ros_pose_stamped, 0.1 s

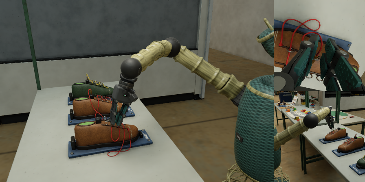R 805 81 966, 31 17 -93, 90 25 35, 16. Camera 766 969 1426, -6 -94 -35, -100 6 -1
pose: {position: {x: 0.8053, y: 0.0807, z: 0.9660}, orientation: {x: 0.590, y: 0.786, z: 0.167, w: 0.074}}
gripper: {position: 0.0157}

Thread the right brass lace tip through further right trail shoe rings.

pose: {position: {x: 0.8052, y: 0.0707, z: 0.9718}, orientation: {x: 0.583, y: 0.785, z: 0.208, w: 0.017}}
